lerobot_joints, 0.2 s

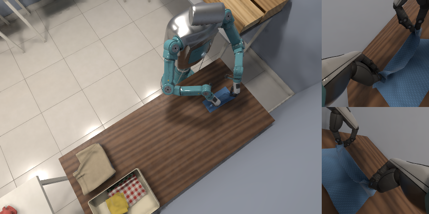R joints 46 33 -50 104 31 -68 38, 537 -119 91, 3 10 -99, 95 30 6, 0, tips 16 36 125, 21 48 125, 6 48 125. L joints 47 22 -51 96 26 -67 34, 552 70 74, 4 -9 -100, -94 33 -7, 0, tips 16 -39 123, 21 -53 125, 5 -53 124. Torso joints 305. Base. Camera 650 -747 1487, -24 17 -96, 57 82 0
{"right_j1.pos": 46.4, "right_j2.pos": 32.8, "right_j3.pos": -50.5, "right_j4.pos": 104.4, "right_j5.pos": 31.1, "right_j6.pos": -67.8, "right_j7.pos": 37.5, "right_grip.pos": 0, "right_thumb_x.pos": 15.5, "right_thumb_y.pos": 36.4, "right_thumb_z.pos": 124.7, "right_index_x.pos": 21.2, "right_index_y.pos": 48.1, "right_index_z.pos": 124.9, "right_middle_x.pos": 6.3, "right_middle_y.pos": 47.5, "right_middle_z.pos": 124.9, "left_j1.pos": 46.6, "left_j2.pos": 22.4, "left_j3.pos": -50.9, "left_j4.pos": 95.7, "left_j5.pos": 25.5, "left_j6.pos": -67.3, "left_j7.pos": 34.4, "left_grip.pos": 0, "left_thumb_x.pos": 15.6, "left_thumb_y.pos": -39.3, "left_thumb_z.pos": 123.1, "left_index_x.pos": 21.4, "left_index_y.pos": -53.5, "left_index_z.pos": 124.7, "left_middle_x.pos": 4.7, "left_middle_y.pos": -52.9, "left_middle_z.pos": 124.1, "t1.pos": 305.1, "forward.pos": 0.0, "left.pos": 0.0, "turn_left.pos": 0.0}

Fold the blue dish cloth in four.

{"right_j1.pos": 48.3, "right_j2.pos": 32.0, "right_j3.pos": -49.7, "right_j4.pos": 102.0, "right_j5.pos": 31.9, "right_j6.pos": -66.5, "right_j7.pos": 36.0, "right_grip.pos": 0, "right_thumb_x.pos": 19.6, "right_thumb_y.pos": 69.6, "right_thumb_z.pos": 108.8, "right_index_x.pos": 18.3, "right_index_y.pos": 26.2, "right_index_z.pos": 113.2, "right_middle_x.pos": 4.8, "right_middle_y.pos": 37.3, "right_middle_z.pos": 118.7, "left_j1.pos": 47.6, "left_j2.pos": 22.1, "left_j3.pos": -50.4, "left_j4.pos": 94.5, "left_j5.pos": 25.5, "left_j6.pos": -66.1, "left_j7.pos": 33.6, "left_grip.pos": 0, "left_thumb_x.pos": 17.4, "left_thumb_y.pos": -56.3, "left_thumb_z.pos": 116.3, "left_index_x.pos": 20.1, "left_index_y.pos": -41.9, "left_index_z.pos": 119.7, "left_middle_x.pos": 4.9, "left_middle_y.pos": -48.2, "left_middle_z.pos": 121.7, "t1.pos": 305.1, "forward.pos": -0.2, "left.pos": -0.1, "turn_left.pos": 0.0}
